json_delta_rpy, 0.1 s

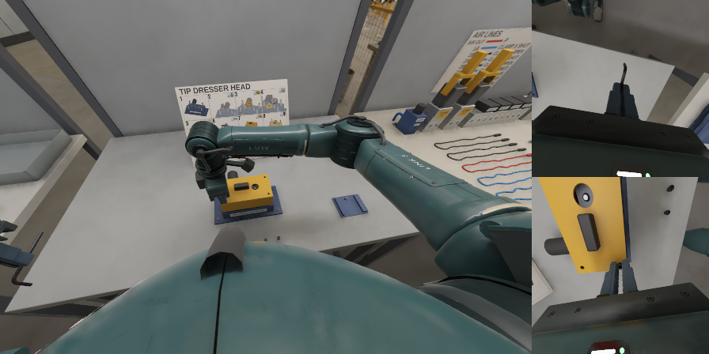R 409 62 963, 0 1 -100, -99 -12 -1, 8. L 276 423 1048, 0 0 -100, -1 100 0, 4. Base. Head -10 50. Camera 105 -13 1398, 63 -11 -77, -17 -99 0

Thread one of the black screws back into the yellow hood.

{"right": {"rotation": {"roll": -0.2, "pitch": 0.1, "yaw": 6.5}, "grip": 0.21}, "left": {"grip": 0.00}}
